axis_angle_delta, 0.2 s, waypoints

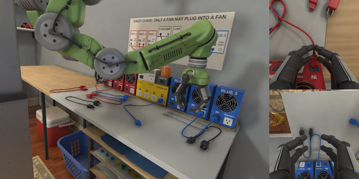R 371 -455 153, 9 0 -100, 0 100 0, 37, tips 18 -26 146, 18 27 146, -18 26 147, -18 -26 146. L 581 375 54, 0 0 -100, 0 100 0, 0, tips 18 5 148, 18 -7 148, -18 -15 146, -18 16 145. Base. Camera -190 -640 344, 75 62 -26, 65 -75 9

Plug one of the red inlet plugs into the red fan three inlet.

right position: 0.0 0.0 0.0; thumb: 0.0 0.0 0.0; index: 0.0 0.0 0.0; middle: 0.0 0.1 0.0; ring: 0.0 0.0 0.0
left position: 0.3 -0.1 -0.1; thumb: 0.0 -3.2 -2.2; index: 0.0 4.3 -3.3; middle: 0.0 3.9 -2.5; ring: 0.0 -3.9 -2.4
base: 0.0 0.0 0.0
